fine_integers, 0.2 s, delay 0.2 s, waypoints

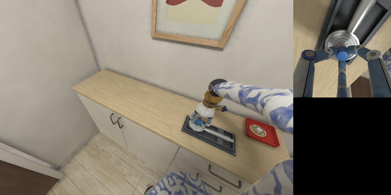R 464 101 66, 0 0 -100, -100 5 0, 25, tips 0 -20 146, 18 10 146, -18 10 145. Base. Camera 12 192 596, 63 36 -69, 49 -87 0
46360,10146,6575,21606,-22754,-1,2513,0,-1978,14563,1839,996,14599,-1826,1038,14547,0,0,0

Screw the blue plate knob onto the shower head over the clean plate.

46360,10146,5975,21546,-22806,30,1010,0,-1068,14157,601,314,13990,-632,404,13951,18,16,7
